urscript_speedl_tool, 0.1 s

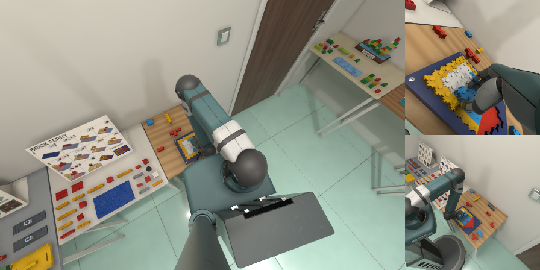R -42 951 351, 1 100 6, -59 -4 81, 37, tips 17 21 124, 22 73 125, 4 73 127. Base. Camera 994, 0 91 42, 100 0 0

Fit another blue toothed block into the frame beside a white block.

speedl(in_tool([0.000, 0.000, 0.000, 0.00, 0.00, 0.00]), a=5)
rq_move(194)
set_thumb([0.000, 0.000, 0.000])
set_index([0.000, 0.000, 0.000])
set_middle([0.000, 0.000, 0.000])
set_base([0.000, 0.000, 0.00])
